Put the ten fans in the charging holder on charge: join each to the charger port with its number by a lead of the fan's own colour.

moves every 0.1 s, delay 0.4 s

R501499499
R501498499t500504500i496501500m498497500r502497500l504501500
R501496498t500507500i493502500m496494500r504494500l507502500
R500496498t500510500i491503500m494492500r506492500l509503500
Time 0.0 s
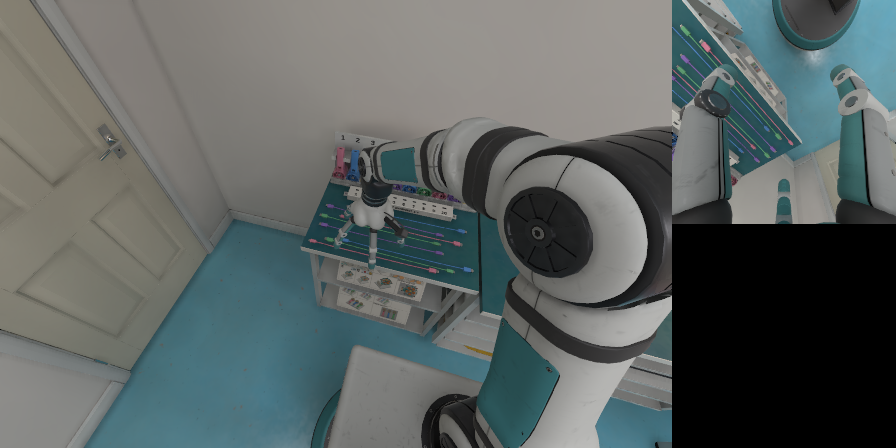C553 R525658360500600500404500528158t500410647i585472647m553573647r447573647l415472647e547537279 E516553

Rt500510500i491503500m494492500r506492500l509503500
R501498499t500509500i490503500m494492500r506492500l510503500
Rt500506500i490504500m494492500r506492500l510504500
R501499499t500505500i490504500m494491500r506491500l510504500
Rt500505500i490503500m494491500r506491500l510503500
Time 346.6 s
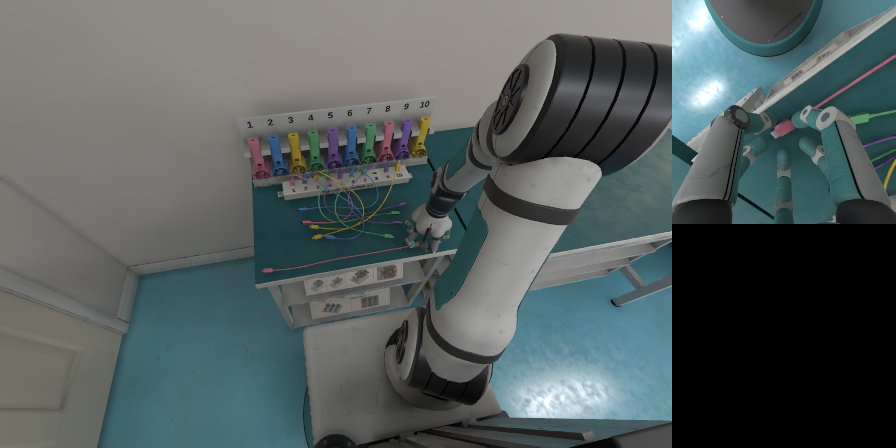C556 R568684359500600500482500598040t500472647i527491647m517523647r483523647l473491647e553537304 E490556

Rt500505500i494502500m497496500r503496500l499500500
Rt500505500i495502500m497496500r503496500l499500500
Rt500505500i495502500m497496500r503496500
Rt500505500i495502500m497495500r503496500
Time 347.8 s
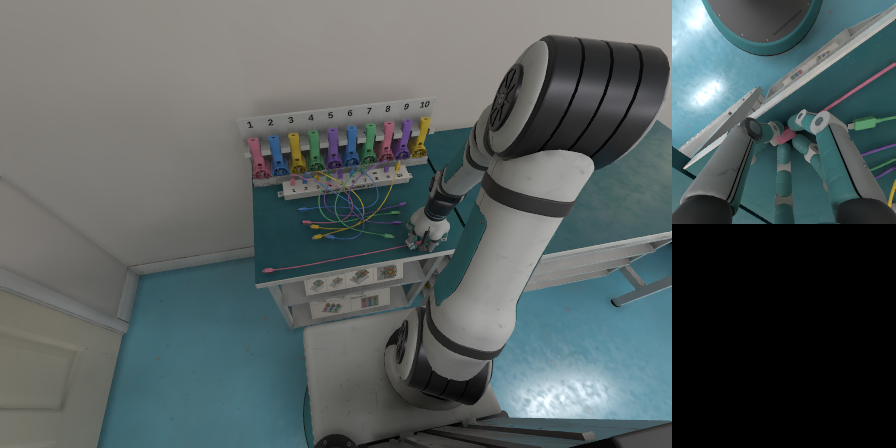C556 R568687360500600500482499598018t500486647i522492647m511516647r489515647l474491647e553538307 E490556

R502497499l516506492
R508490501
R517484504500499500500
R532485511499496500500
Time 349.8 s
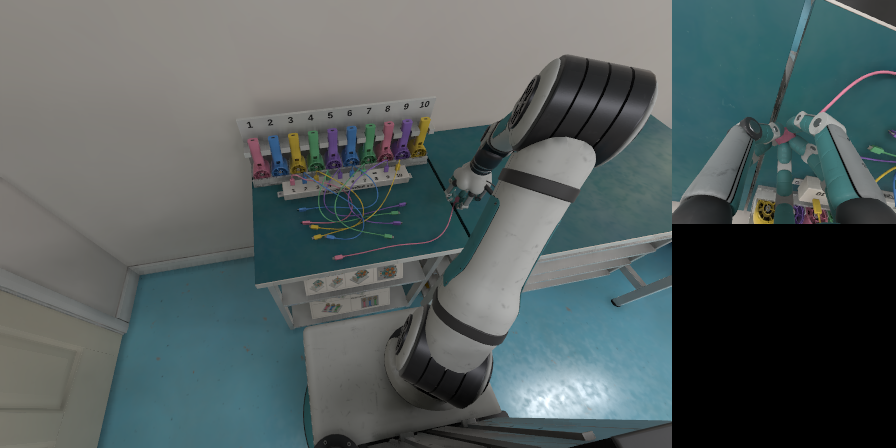C556 R597675395496599510407493537013t500487646i519493646m508513646r492513646l478492645e566547318 E490556

R463506538505480498500
R476508532503489500500
R487507522502497500500
R495503510
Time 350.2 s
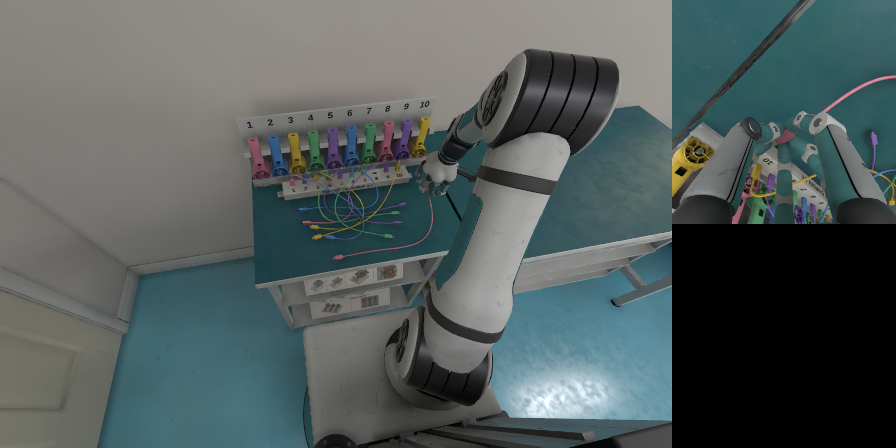C556 R576673407493598519402497479013t500487646i519493646m508513646r492513646l478492645e558547320 E490556

R499500502
hold
hold
hold
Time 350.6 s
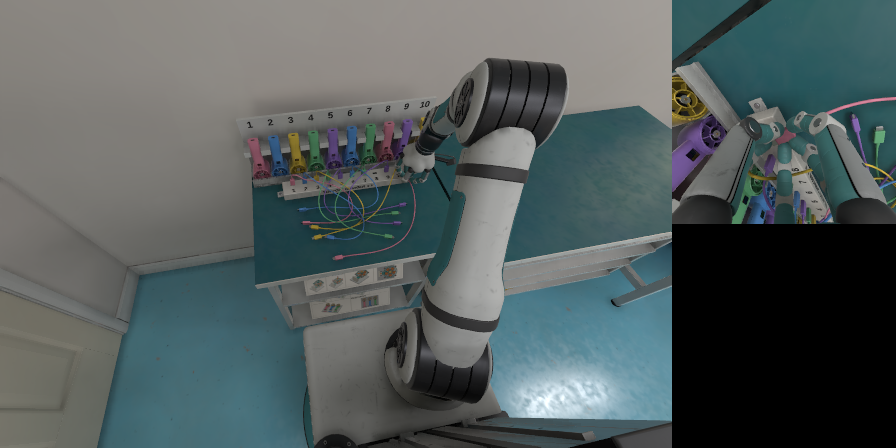C556 R564677421491597522408500461013t500487646i519493646m508513646r492513646l478492645e554553328 E490556

R500503502500500501500
R499506504
R500505503
R500502501i481507488m490483488r511484488
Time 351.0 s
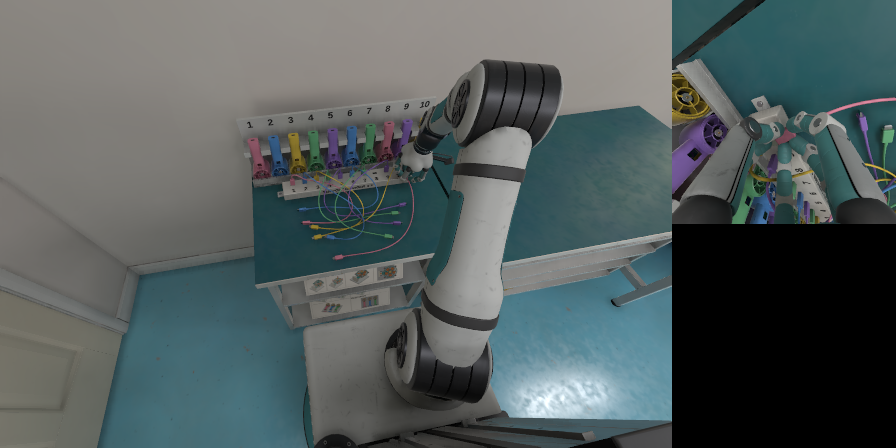C556 R563677422491597522408500461013t500487646i519493646m508513646r492513646l478492645e554553329 E490556

Rt500506495i487505492m494489492r506490492l511505494
R500500499t500493499i500501498m503502498r498502498l501501499
Rt500485500i509498500m509510500r491510500l494499501
Rt500484501i510498500m511512501r490512501l493499501
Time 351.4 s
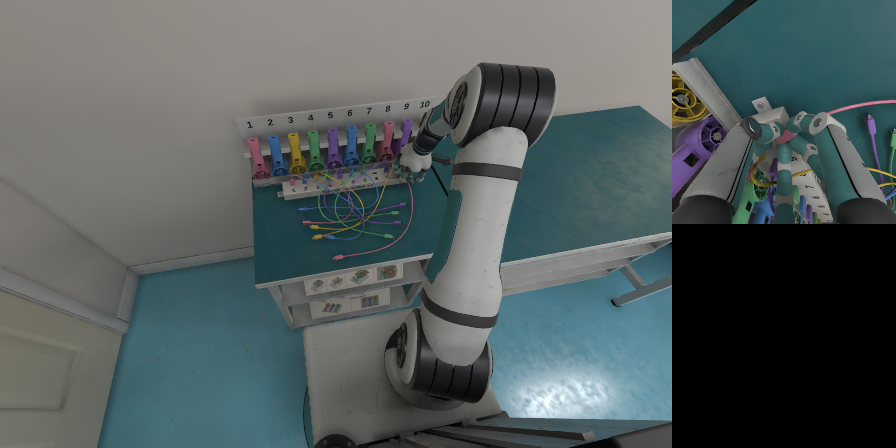C556 R563679423490597522408500461013t500487646i519493646m508513646r492513646l478492645e555555330 E490556

Ri511498502m510511502r491511502l493499502
Rt500496501i505499501m504505501r496505501l497499501
Ri501500501m501501501r499501501
Rm499499500
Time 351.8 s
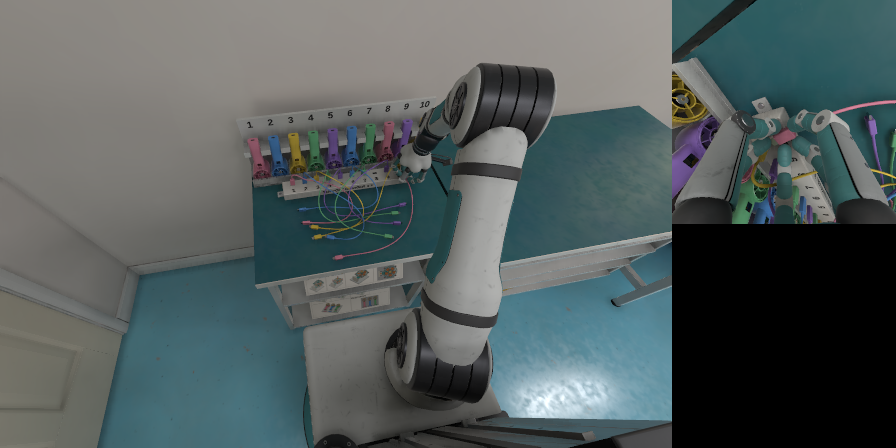C556 R563679423490597522408500461028t500477646i522492645m512518645r488518645l476492646e555555331 E490556

hold
hold
hold
hold
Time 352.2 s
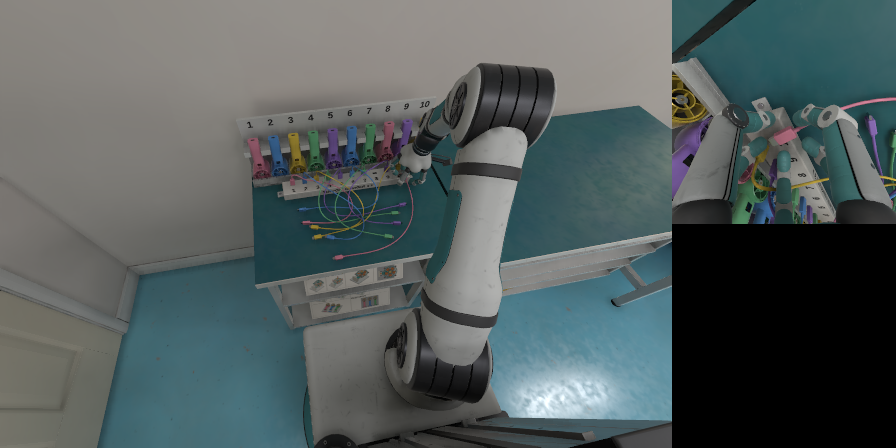C556 R563679423490597522408500461045t500470647i529490647m518525647r482525646l471491647e555555331 E490556

R500498499
R500496499
R500491499
R501485498
R504479495
R507476492
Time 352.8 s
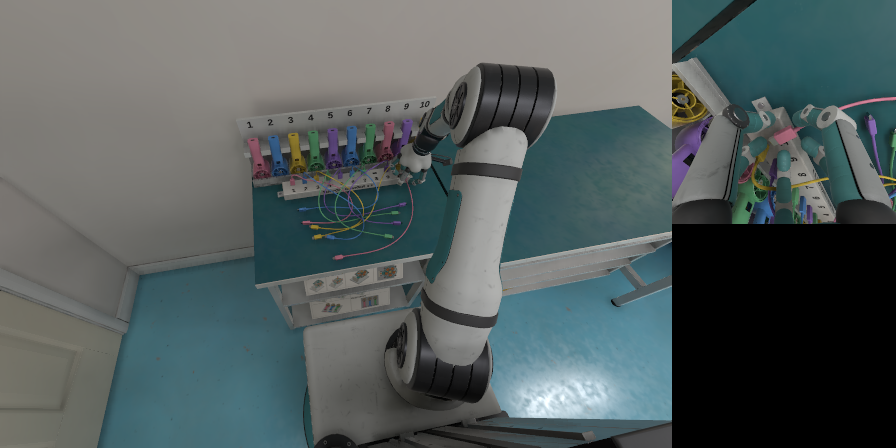C556 R563679423490597522408500461044t500470647i529491647m518525647r482524647l471491647e555555330 E490556

R506483493
hold
hold
hold
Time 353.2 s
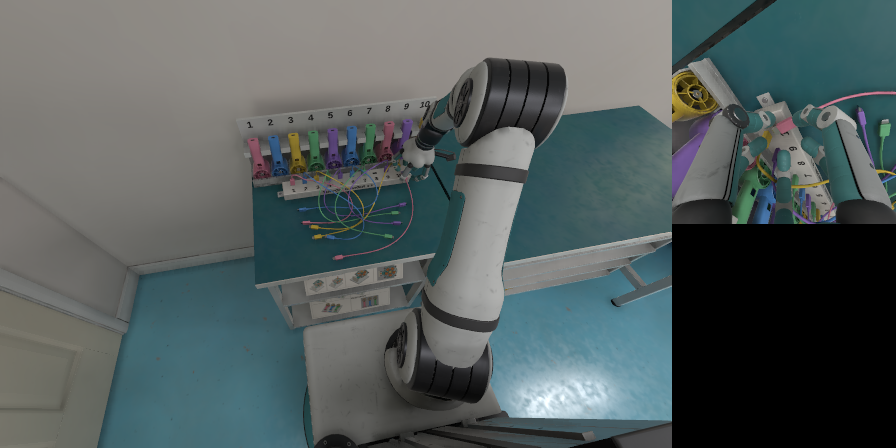C556 R564672422490597522408500461044t500470647i529491647m518525647r482524647l471491647e554552327 E490556

hold
hold
R500501498503500493500t500502500i498501500m499499500r501498500l502501500
R499502497505500486500t500501500r501499500
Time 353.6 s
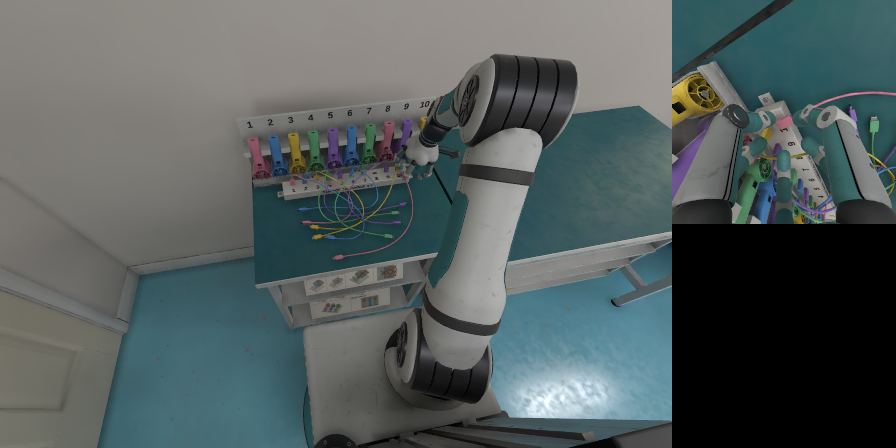C556 R565670421490597522408500461044t500470647i529491647m518525647r482524647l471491647e555550325 E490556

R497502497508499486500t500505499i493502498m497495498r504495498l506502498
R498502497510498488500t500502500i498501500m499499500r501499500l502500500
R499503496510497489500t500501500i499500500r501499500l501500500
R499503497511497490500t500504498i494502498m497496498r503495498l506502498
R498505497514495496500t500501500i500500501m500499500r500499500l501500500
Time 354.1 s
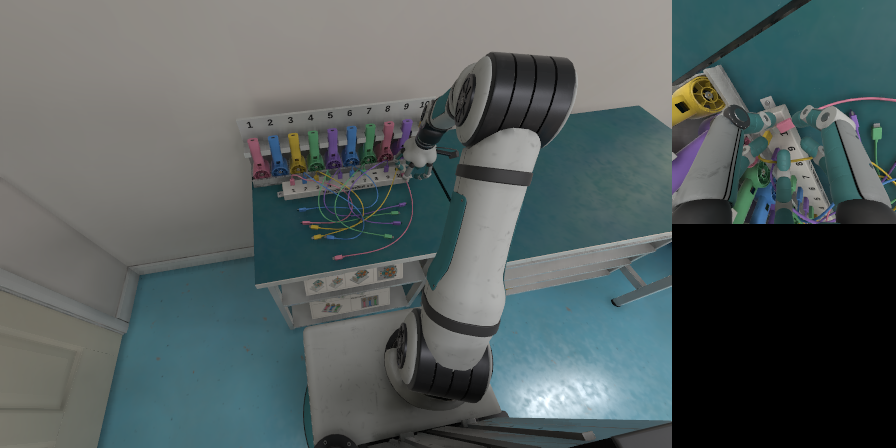C556 R565670421500597526408510461042t500471647i528491647m517524647r483523647l472491647e552549324 E490556

R499507497516492503500t500502499i497501499m499498499r501498499l502501499
R502507496516492505500t500498501i503499501m501501501r499502501l497499501
R502506498514494506500t500499501m500501501
R500506499510494508500
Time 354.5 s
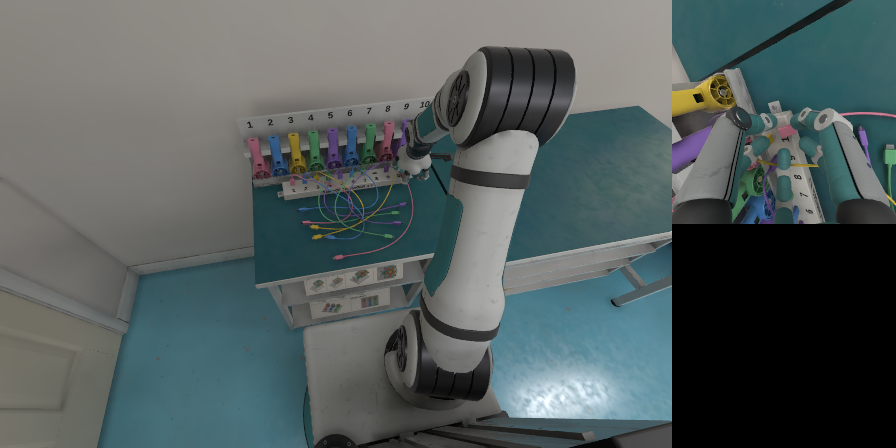C556 R565672420515590540414532461036t500474646i524492646m516522646r485521646l476492646e548546320 E490556

R500507499508494509500
R501507499508495508500
R501506499509496508500
R501506500508495510500
